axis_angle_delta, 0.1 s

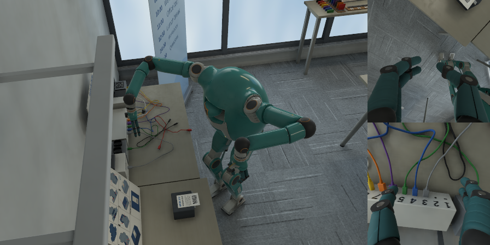R 492 -377 837, 0 -2 -100, 34 94 -2, 126, tips 0 -73 146, 12 71 147, -12 71 147. L 361 404 986, 1 -5 -100, 1 -100 5, 30, tips 0 24 145, 12 -23 146, -12 -23 146. Base. Camera 1141 1067 2312, -43 -59 -69, -78 62 -5

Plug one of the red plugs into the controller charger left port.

right position: -0.9 3.0 0.0; rotation: 0.00 -0.07 1.00 7.0; gripper: 10.6; thumb: 0.0 1.1 0.0; index: 0.0 -1.1 0.0; middle: 0.0 -1.1 0.0
left position: 0.0 0.0 0.0; gripper: 3.0; thumb: 0.0 0.0 0.0; index: 0.0 0.0 0.0; middle: 0.0 -0.1 0.0
base: 0.0 0.0 0.0
